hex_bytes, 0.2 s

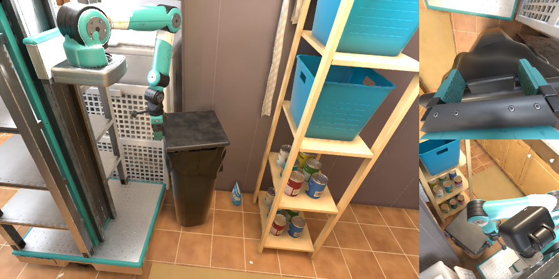R -215 660 946, 0 100 0, -23 0 97, 94. Camera 1340, 3 59 80, 100 -6 0

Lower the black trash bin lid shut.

8037FE7AB800800800002
